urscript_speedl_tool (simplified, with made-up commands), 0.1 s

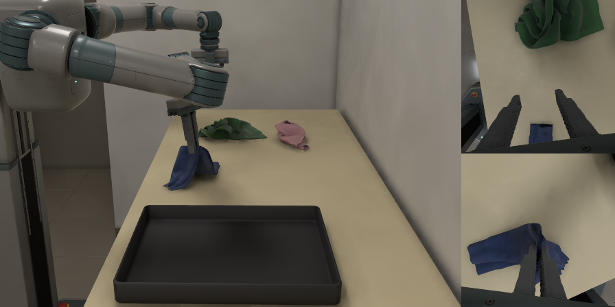R -116 539 1604, 14 99 -10, -56 0 -83, 7. L -76 449 1939, 0 100 0, 100 0 5, 60. Base. Camera 653, 0 33 95, 100 1 0

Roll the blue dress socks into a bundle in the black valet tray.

right: speedl(in_tool([0.152, 0.122, -0.112, -0.13, 0.23, 0.28]), a=5)
right: rq_move(245)
left: speedl(in_tool([0.000, 0.000, 0.000, 0.00, 0.00, 0.00]), a=5)
left: rq_move(135)
set_base([0.000, 0.000, 0.00])
